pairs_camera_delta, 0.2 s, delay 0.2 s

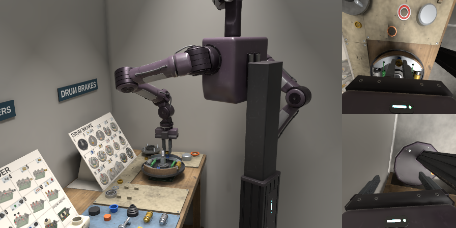R 462 390 1639, 3 97 24, 3 24 -97, 110. L -19 189 1544, 2 97 24, 97 4 -25, 19. Base. Camera 1502, -2 -97 -24

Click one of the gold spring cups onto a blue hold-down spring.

L: position x=+0 y=+8 z=+2 rotation rx=+0.1 ry=-0.1 rz=+0.0 grip=-19 | base forward=+0 left=+0 turn_left=+0.0
